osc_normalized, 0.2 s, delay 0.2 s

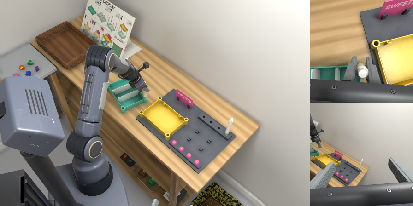R 300 -158 446, 60 80 -7, 74 -52 43, 110. L 396 587 114, 46 9 -88, 17 -99 0, 17. Base. Camera 174 -429 1327, 16 59 -79, 97 -26 0

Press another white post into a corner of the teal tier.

[-0.002, -0.003, 0.000, 0.000, 0.000, 0.000, -1.00, -0.002, 0.000, 0.008, 0.000, 0.000, 0.000, 1.00, 0.000, 0.000, 0.000]
